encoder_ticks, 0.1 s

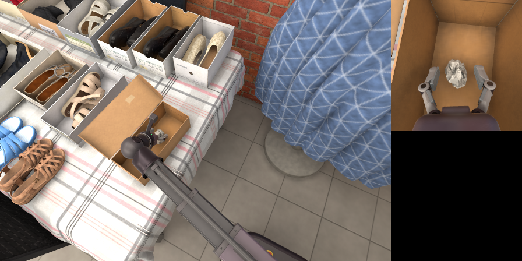R joints -75 126 126 -41 -78 -104, 374 714 50, 68 4 -73, 6 -100 0, 54. Torso joints 434. Camera 100 374 883, 38 23 -90, 46 -89 -3
1196,126,126,1578,1165,869,54,434

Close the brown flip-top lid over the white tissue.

1174,122,122,1471,1169,907,54,434
